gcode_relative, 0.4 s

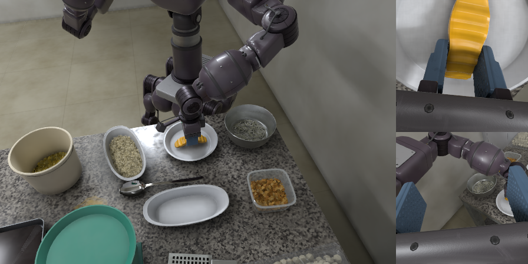R 456 98 1289, -1 100 -7, 99 0 -15, 94. L 587 405 837, 0 -1 -100, -71 -71 0, 32. Camera 1116 799 1594, -55 -38 -74, -55 84 -2

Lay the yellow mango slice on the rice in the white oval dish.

T2 G91 G1 X0.1 Y0.2 Z34.5 A0.0 B0.0 C0.0 S31.0
